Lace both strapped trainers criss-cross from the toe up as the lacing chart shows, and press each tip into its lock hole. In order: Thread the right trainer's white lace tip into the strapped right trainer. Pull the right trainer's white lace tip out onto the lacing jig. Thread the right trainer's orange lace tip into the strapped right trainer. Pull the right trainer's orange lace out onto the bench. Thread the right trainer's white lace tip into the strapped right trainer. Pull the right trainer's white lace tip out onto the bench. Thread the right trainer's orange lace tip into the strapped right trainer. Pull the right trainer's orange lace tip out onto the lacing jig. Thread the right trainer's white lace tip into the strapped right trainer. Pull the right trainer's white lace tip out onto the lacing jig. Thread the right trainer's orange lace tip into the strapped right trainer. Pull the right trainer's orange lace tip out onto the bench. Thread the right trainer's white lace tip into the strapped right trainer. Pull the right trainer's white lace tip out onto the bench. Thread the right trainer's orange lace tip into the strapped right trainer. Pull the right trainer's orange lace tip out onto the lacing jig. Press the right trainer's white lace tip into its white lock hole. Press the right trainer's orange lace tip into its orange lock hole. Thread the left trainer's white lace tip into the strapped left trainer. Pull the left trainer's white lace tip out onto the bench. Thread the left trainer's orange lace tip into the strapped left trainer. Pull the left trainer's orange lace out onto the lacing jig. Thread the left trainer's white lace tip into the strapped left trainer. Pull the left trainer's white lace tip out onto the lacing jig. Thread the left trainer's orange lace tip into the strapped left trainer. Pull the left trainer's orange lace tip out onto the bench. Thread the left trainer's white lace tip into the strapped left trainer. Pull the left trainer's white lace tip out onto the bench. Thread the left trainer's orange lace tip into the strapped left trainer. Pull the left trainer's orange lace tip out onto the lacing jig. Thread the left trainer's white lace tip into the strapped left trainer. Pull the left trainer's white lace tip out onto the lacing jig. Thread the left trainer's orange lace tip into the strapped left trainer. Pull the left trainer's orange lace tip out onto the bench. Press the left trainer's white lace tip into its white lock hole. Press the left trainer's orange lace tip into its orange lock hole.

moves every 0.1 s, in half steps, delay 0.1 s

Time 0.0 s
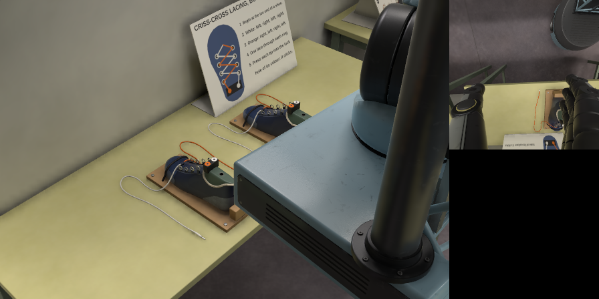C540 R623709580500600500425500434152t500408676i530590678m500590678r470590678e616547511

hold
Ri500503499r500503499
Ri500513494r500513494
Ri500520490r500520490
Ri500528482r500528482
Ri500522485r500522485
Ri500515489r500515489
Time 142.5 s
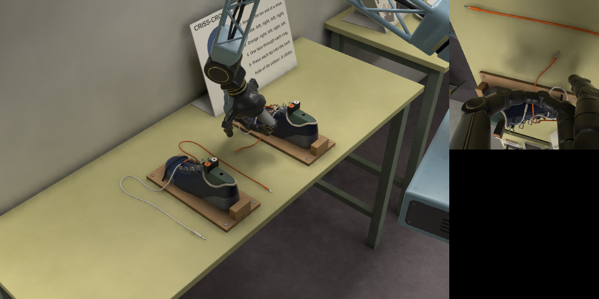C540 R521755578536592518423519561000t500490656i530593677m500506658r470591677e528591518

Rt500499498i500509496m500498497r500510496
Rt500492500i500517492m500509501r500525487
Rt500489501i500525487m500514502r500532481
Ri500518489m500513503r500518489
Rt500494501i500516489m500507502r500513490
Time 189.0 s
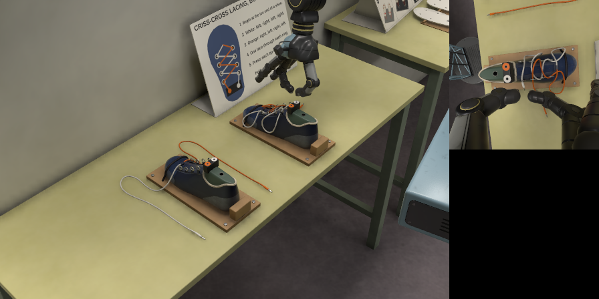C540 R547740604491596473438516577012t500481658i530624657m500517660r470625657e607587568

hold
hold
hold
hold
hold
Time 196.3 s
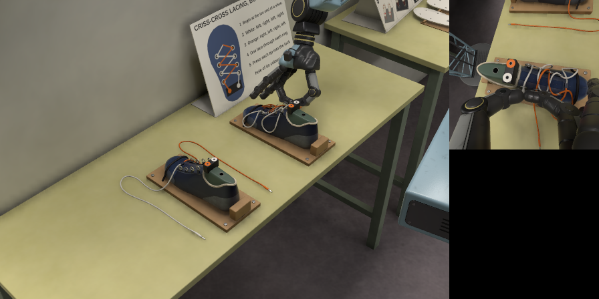C540 R547749601484585450418517555000t500487658i530619661m500509661r470621661e618611577

R509498512i500492506r500492506
R517496518504500498500i500492505r500492506e513498500
R528498523514502495500i500492505r500494504e514478495
R541498528526506492500t500518487i500492505m500473480r500495503
R548502536533508490500i500492505r500498502
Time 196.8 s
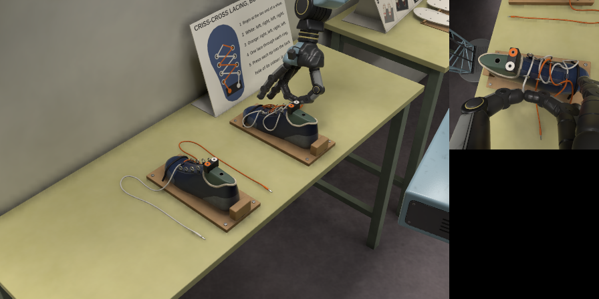C540 R551749606485588456419515557000t500487659i530608669m500508660r470609669e620610577

R552512541534508491500i500492505r500496502
R551522546530508493500i500491504r500495503
R551526548528508496500
R553526550526506499500i500495502r500495502
R553528550526506499500
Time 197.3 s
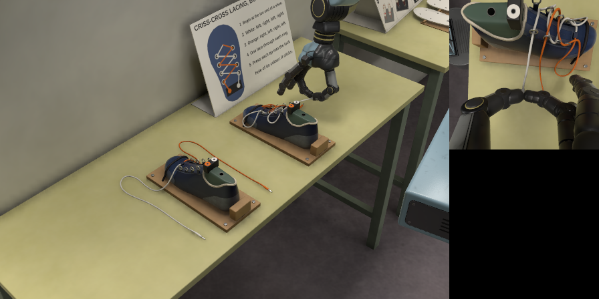C540 R564754618488598482424503565000t500487659i530596676m500508660r470603673e621598574

R553530550524506498500
R548530549524506498500r500495502
R548528546524506498500
R546528542523506500500
R530526527520504500500
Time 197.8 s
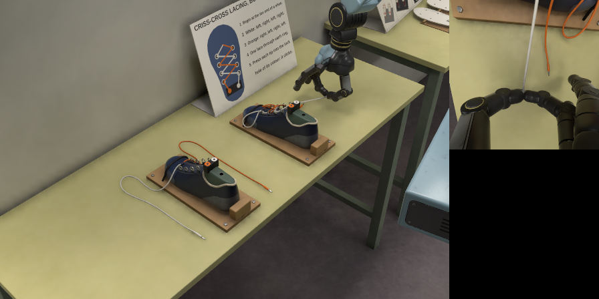C540 R577761631488599503428490568000t500487659i530594676m500508660r470596675e622598574

R506524505513502500500
R485522486508502499500
R472520471
R465518464
R465518464
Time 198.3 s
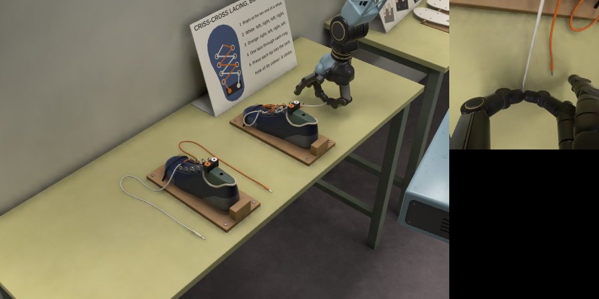C540 R576767630488599511429484569000t500487659i530594676m500508660r470596676e616599573

R473520472
R482524481
R492520491
R496510495
hold
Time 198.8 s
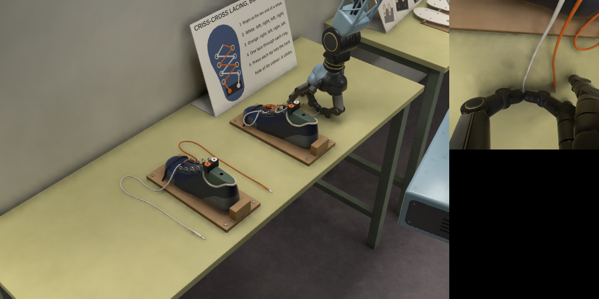C540 R571772624488599511429484569000t500487659i530594676m500508660r470595676e608600573

hold
hold
hold
Rt500514491m500479486
Rt500505497m500492496
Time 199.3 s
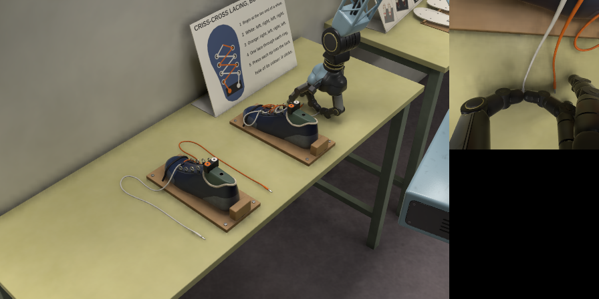C540 R571772624488599511429484569000t500487659i530594676m500508660r470595676e608600573

Rt500499500m500499500
Rm500501500
Rt500498500
Rm500501500
Rt500495501m500503500
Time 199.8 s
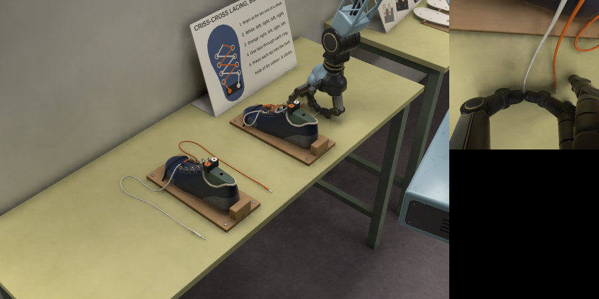C540 R571772624488599511429484569000t500487658i530594676m500509660r470595676e608601573

Rt500491501i500510495m500507500r500510495
Rt500490501i500519489r500517491
R500502500t500490502i500520489r500517490
Rt500492502i500519487r500516489
Ri500512491r500514490
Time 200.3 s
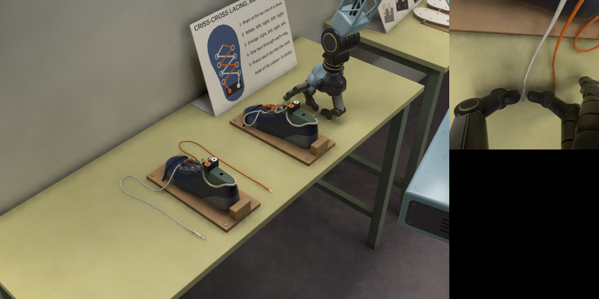C540 R570772624488599511429484569012t500480657i530613666m500516661r470611667e608601573

Ri500509493r500511492
Rt500496503
R500500500t500497503r500502498
R498490503498496499500i500501499r500501499
R491480508497492498500t500498503
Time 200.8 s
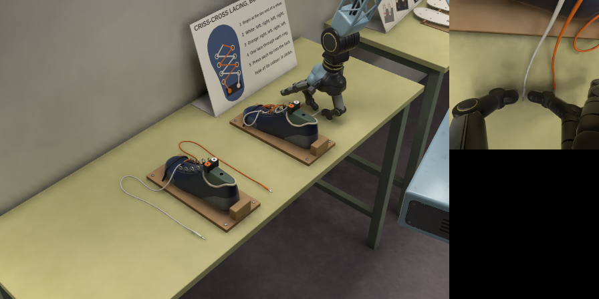C540 R570772624488599511429484569015t500478657i530624657m500516661r470622659e608601573

R477474520495486494500t500501501r500504497
R460474530492478491500t500504499r500503497e498512503
R444476541490470487500e487530508
R446480545491466486500t500504499r500501499
R461488528493476490500
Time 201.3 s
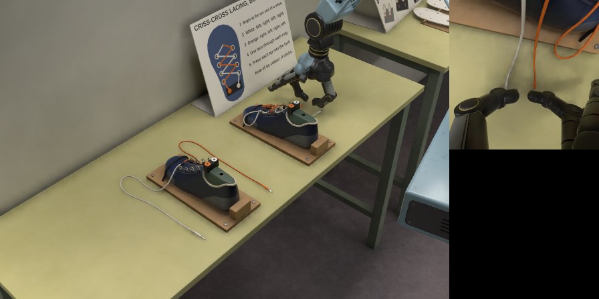C540 R562765631495600503416494554014t500479658i530625657m500516661r470625657e607603574

R484496511
hold
hold
hold
hold
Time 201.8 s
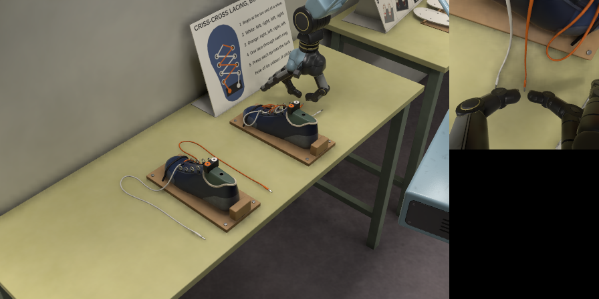C540 R558765634498600500413498548012t500481658i530625657m500516661r470625656e604607574

hold
R497500500
hold
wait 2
R494516491500502500500
R489530484502504501500
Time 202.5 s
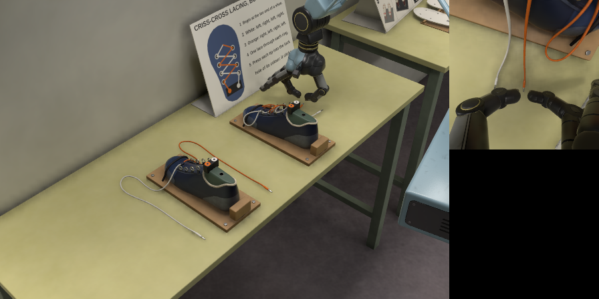C540 R558765634498600500413498549012t500481658i530625657m500516661r470625656e604607574

R488536483
R493528490501502498500
R499522494
R498518499
R500510500
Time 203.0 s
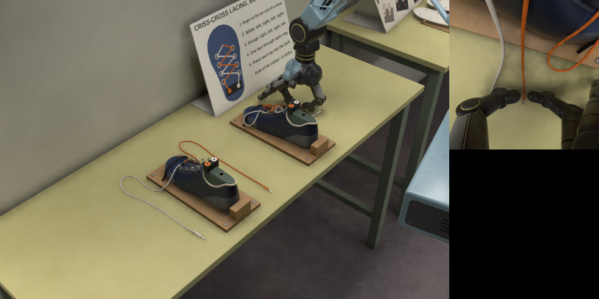C540 R556772631499600501414498551012t500481658i530625657m500516661r470625656e600611575

Rm500501500
Rt500499501
hold
Rt500500501m500499500
Rt500504501m500496501
hold
Rm500496501
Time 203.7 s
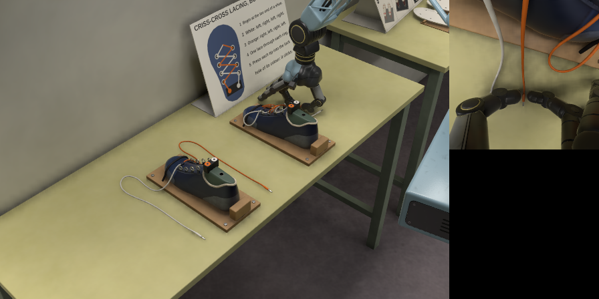C540 R556772631499600501414498551008t500484657i530625657m500514660r470625656e600611575

Rt500503501m500495501
Rt500503501
Rt500503501m500495501
Rt500503501
Rt500501499i500498502m500496498r500497502
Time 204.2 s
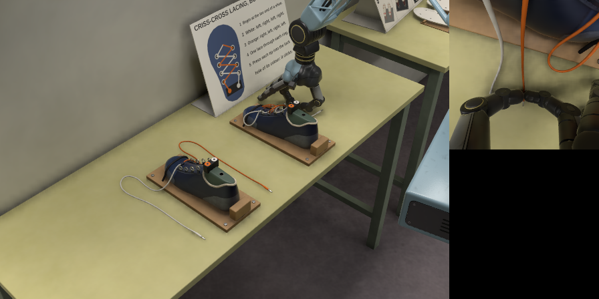C540 R556772631499600501414498551000t500488658i530625657m500509660r470625656e600611575

Ri500496504m500496497r500495504
Rt500502498i500495504m500494497r500494505
Ri500497502
R502502501t500503499i500499501m500494498r500496503
R506490509500504503500t500504499i500501499m500493497r500496503
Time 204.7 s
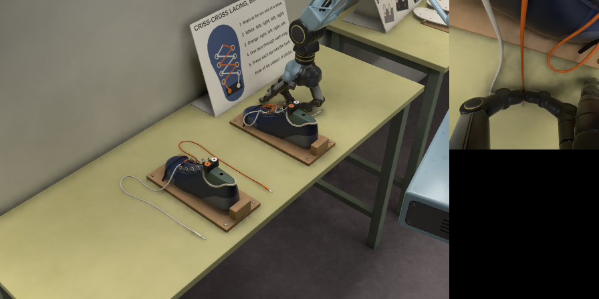C540 R556772631498600501414498551000t500487657i530618663m500508659r470619661e599612575

R511474518500508503500
R519458534502512504500t500505498i500499500m500492496r500497503
R522452547501516506500t500505497i500497502m500491495r500497503
R530452557502520507500t500506497i500495504r500497503
R532450564503522510500i500494504m500490494
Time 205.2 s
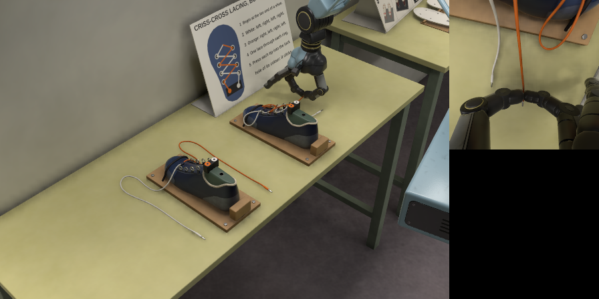C540 R560764639495600502419495559000t500488658i530617663m500508660r470615665e605608575

R534448568504524508500t500507496i500495504m500489493r500500499
R534448568504524508500i500496503m500488493r500503498
R536450569504524508500t500508496i500497502r500502498
R534450568504524508500t500508495i500498501m500487492r500497502
R528454556506532509500t500509495i500498501m500486491r500496502
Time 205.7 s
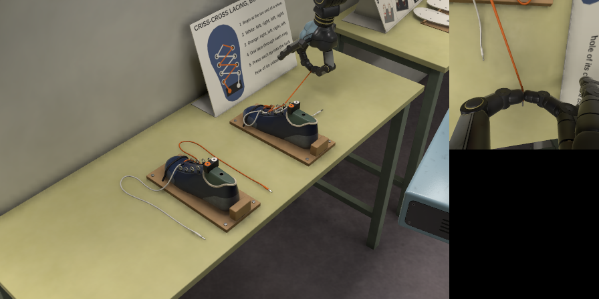C540 R568751656489599507434487574000t500488658i530610668m500508660r470615665e614605575

R511460538508540509500i500498501m500485491r500495503
R489470504511554508500t500510494m500484490r500495503e476450482
R468478476513566510500i500497501r500495503e440434470
R458488459514564508500t500511494i500498501m500483489
R458494453514556505500t500511493i500498501m500482488r500497502
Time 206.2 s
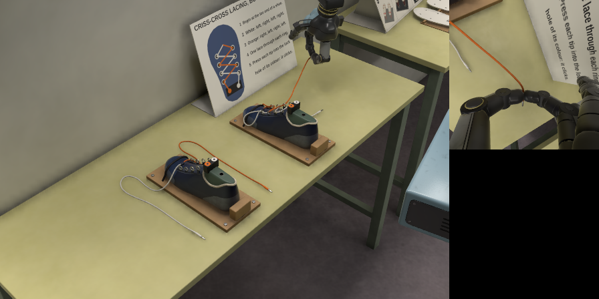C540 R567743659487597521475476594000t500488658i530607670m500508660r470608669e611595572

R459498454512552504500e386458455
R461500456510550503500t500512492i500498502m500481487r500497502e386470452
R464500458510546500500e383482450
R464500461510542497500t500513492i500497502m500479486r500497502e381490446
R465498464510540497500e379498442
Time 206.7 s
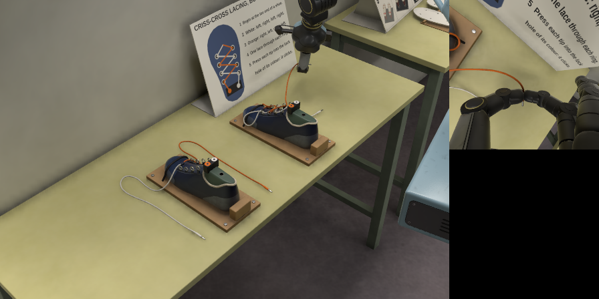C540 R557742649496594535519466592000t500488658i530605671m500508660r470604672e584585560

R465500464510540497500t500514491i500497501m500478485r500497501e380504437
R468500463510542497500t500515491i500497501m500477484
R469502462508544496500t500515490i500497501m500476483r500498501e384520431
R469500464509544494500e394524431
R469498464510544493500t500516489i500498501m500475482r500498501e405528434
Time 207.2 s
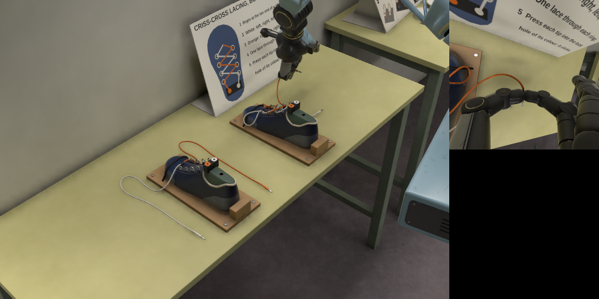C540 R549742639511591541552460575000t500488658i530600673m500508661r470601673e556586545

R469500464510548493500e408536433
R470500460510560490500t500517489i500498502m500474481r500497502e404550428
R469500454510570490500t500517488i500497502m500473480r500497501e406564429
R471500448510578487500e417574438
R479498444509584484500e434584461
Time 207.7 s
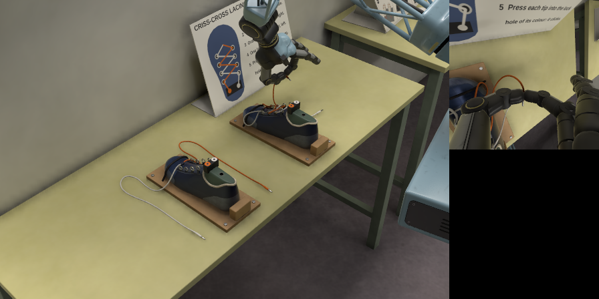C540 R542741629536586536580451535000t500488658i530597675m500508661r470597675e533595528

R489500442506586482500t500518488i500498501m500472479r500499501e451588476
R498502439503586482500
R507504438500576483500
R516508445498560486500
R518512456497540490500
